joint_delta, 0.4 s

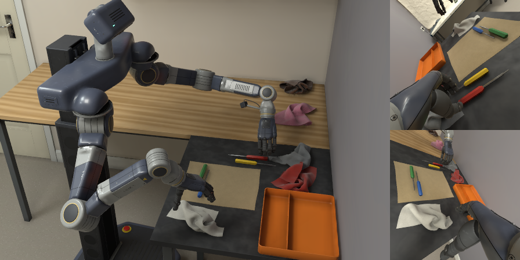R joints 75 53 -65 113 74 -88 -21, 422 -249 153, 0 0 -100, 71 71 0, 96, tips 15 -12 123, 21 106 124, 4 106 125, -13 107 122, -28 104 102. L joints 42 69 -75 51 101 -78 -84, 583 246 54, 7 1 -100, -10 100 0, 25, tips 15 -26 125, 21 -67 126, 4 -67 125, -12 -67 122, -28 -69 110. Torso joints 535. Base. Camera 761 -1295 1129, -25 81 -54, 96 29 -1

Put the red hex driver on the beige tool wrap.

Rt500500500 L492485500479492508479501t500500500i500500500m500500500r500500500l500500500 B500500500
